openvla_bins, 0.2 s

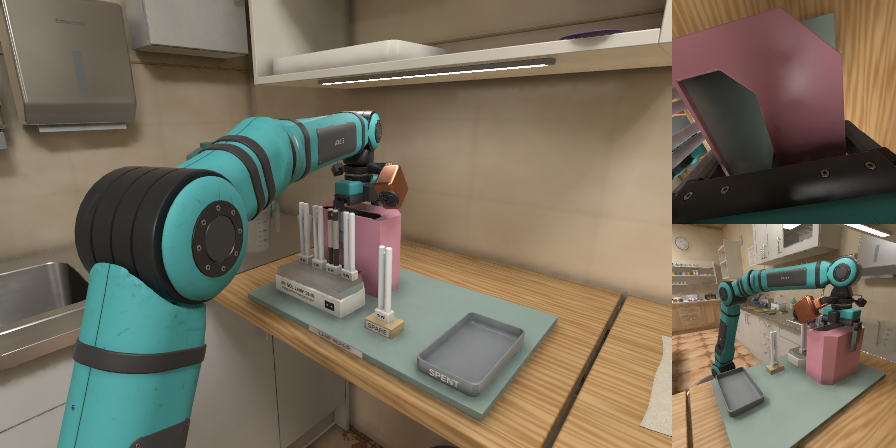R 53 16 894, 2 96 28, 69 -21 69, 110. Camera 401, -2 -96 -28

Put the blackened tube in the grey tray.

127 113 125 116 132 114 255
